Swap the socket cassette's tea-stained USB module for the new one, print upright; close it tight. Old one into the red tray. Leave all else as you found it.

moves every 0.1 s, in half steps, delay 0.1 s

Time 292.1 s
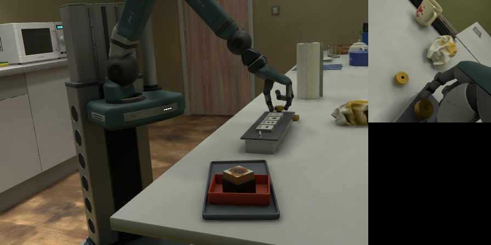C514 R571565537500600500596500473012t501528624i529566625m506545569e481451558

Rt505510500i496490499
Rt508510499i495490498
Rt508506500i495493498
hold
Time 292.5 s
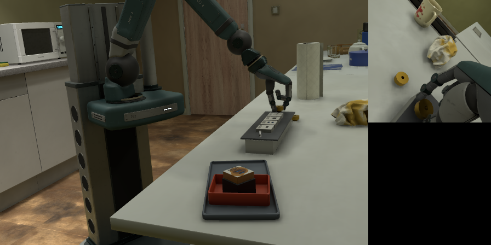C514 R571565537500600500596500473003t501535624i529561625m506545569e480451558

Rt509504499i494494497
Rt510505498i494494497
Rt511505498i493494497
Rt511506498i493493498
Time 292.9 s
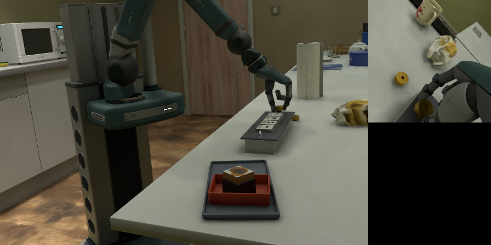C514 R571565537500600500596500473008t506531624i524564625m506545569e481451558

Rt511507498i493492498
Rt510508497i495492497
Ri497491497
Rt503498500i498501500
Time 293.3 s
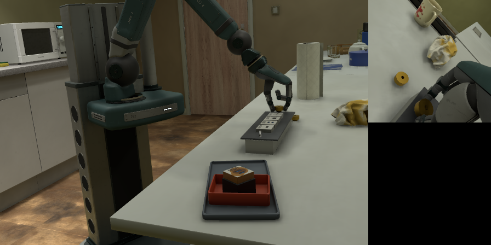C514 R571565537500600500596500473012t514529625i517566625m506545569e481451558

Rt502496500i499504500
Rt500496500i500505500
Rt495498500i505503500
Rt488501500i511499500
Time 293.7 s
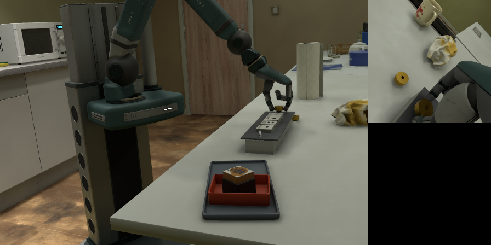C514 R571565537500600500596500473017t516525624i515570625m506545569e480451558

Rt484505500i515494500
Rt487508500i512492500
Rt495509499i505492499
Rt503510499i498491498
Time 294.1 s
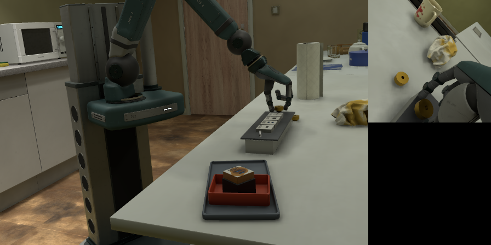C514 R571565537500600500596500473010t500530625i531564626m506545569e480451558

Rt507510499i494490498
Rt508506500
Rt508505500i495493498
Rt509505499i495494497
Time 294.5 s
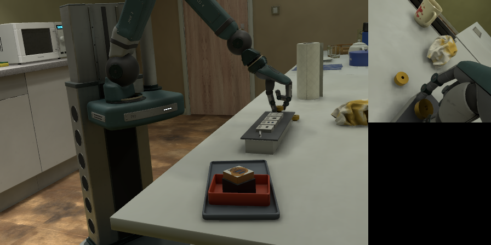C514 R571565537500600500596500473004t502534624i529561626m506545569e480451558

Rt509505499i494494497
Rt510505498i493494497
Rt511506498i493493498
Rt511507498i493493498
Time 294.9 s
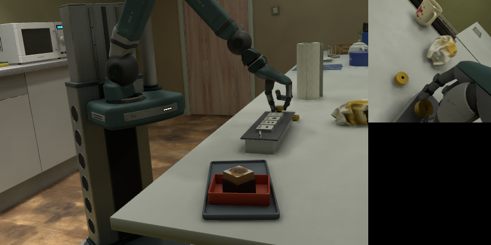C514 R571565537500600500596500473009t507531625i523564625m506545569e481451558

Rt510508498i494492498
Rt508509497
Rt504499499i497500499
Rt502496500i499503500
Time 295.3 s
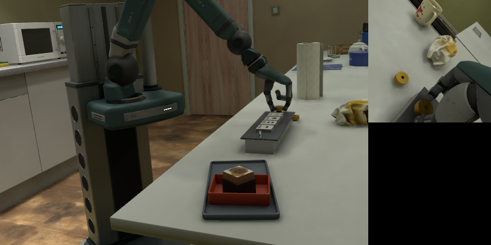C514 R571565537500600500596500473012t515529625i515566626m506545569e480451558

Rt501495500i499504500
Rt497497500i503503500
Rt490500500i509500500
Rt485504500i514496500
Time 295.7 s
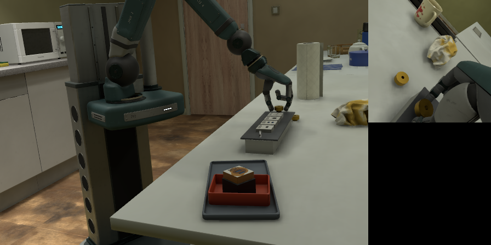C514 R571565537500600500596500473018t515524624i516570625m506545569e480451558

Rt485507500i514493500
Rt492508500i508493500
Rt501510500i501492499
Rt507511499i496490498
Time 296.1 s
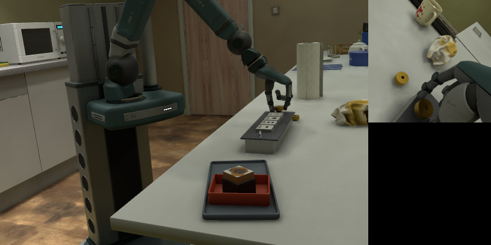C514 R571565537500600500596500473008t499531625i531563626m506545569e480451558

Rt508510499i495490498
Rt508506499i495493498
Rt508505499i494494497
Rt509504499
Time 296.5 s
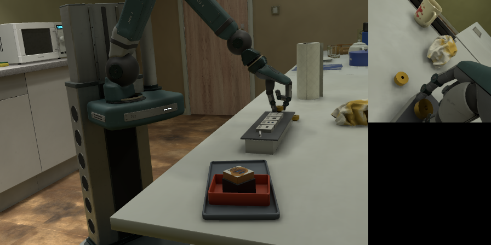C514 R571565537500600500596500473004t502534624i528562626m506545569e481451558

Rt510504498i493494497
Rt511505498i493494497
Rt512506498i493493498
Rt511508498i494492498
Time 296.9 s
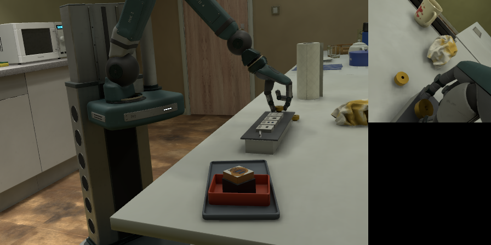C514 R571565537500600500596500473010t509530624i521565625m506545569e481451558

Rt509509498i495491498
hold
Rt503498500i498502500
Rt501495500i499504500
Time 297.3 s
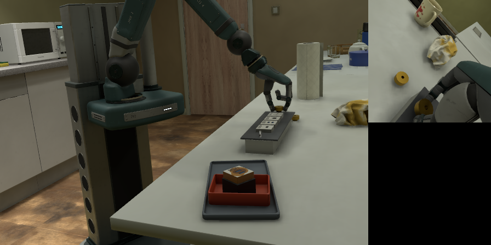C514 R571565537500600500596500473012t516528625i515566626m506545569e481451558

Rt499495500i501504500
Rt494498499i507502499
Rt487502500i512498500
Rt485506500i515494500
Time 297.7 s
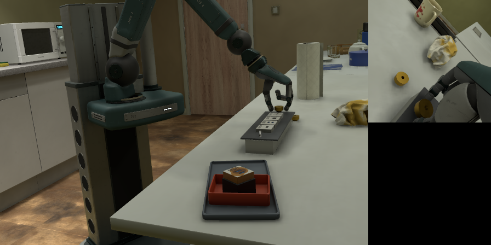C514 R571565537500600500596500473017t510525624i521569625m506545569e480451558

Rt489508500i511493500
Rt497509499i504492499
Rt504510499i497490498
Rt507510499i494490498
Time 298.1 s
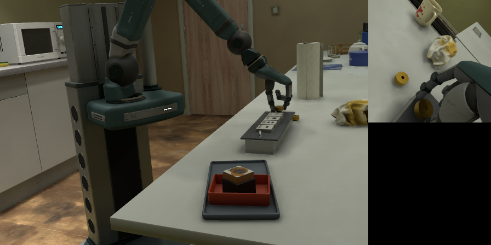C514 R571565537500600500596500473004t501534624i531561625m506545569e480451558

Rt508506500i495493498
Ri495494498
Rt509505499i495494498
Rt509505499i494494498
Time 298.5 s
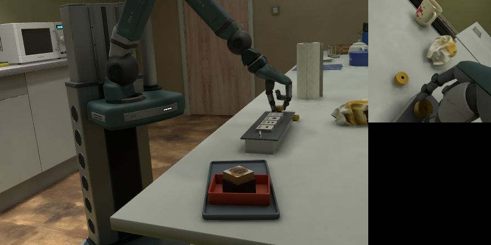C514 R571565537500600500596500473006t504533625i527562626m506545569e480451558

Rt510505498i493494497
Rt511506498i493494497
Rt511507497i493493497
Rt510508498i494492498
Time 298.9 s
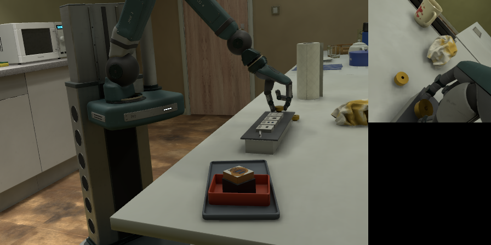C514 R571565537500600500596500473011t512529624i519566625m506545569e481451558

Rt508509498
Rt503499500i497501500
Rt502496500i499504500
Rt501495500
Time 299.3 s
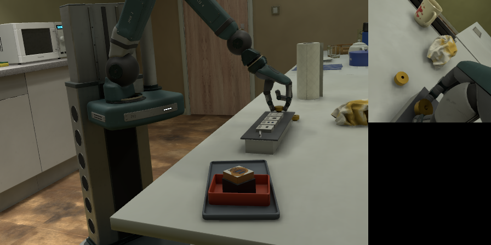C514 R571565537500600500596500473014t516527625i515568626m506545569e481451558

Rt496497500i504503500
Rt489501500i510499500
Rt484505500i514495500
Rt486507500i514493500
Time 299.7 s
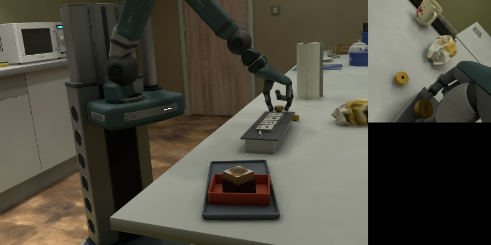C514 R571565537500600500596500473014t504527625i527567626m506545569e480451558

Rt494508499i507492499
Rt502510499i500491498
Rt507511499i494490498
Rt508507500
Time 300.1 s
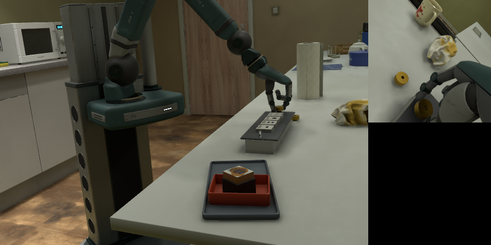C514 R571565537500600500596500473004t501534624i530560625m506545569e481451558

Ri495493498
Rt508505499i495494498
Rt509505498i494494497
Rt510505498i493494497
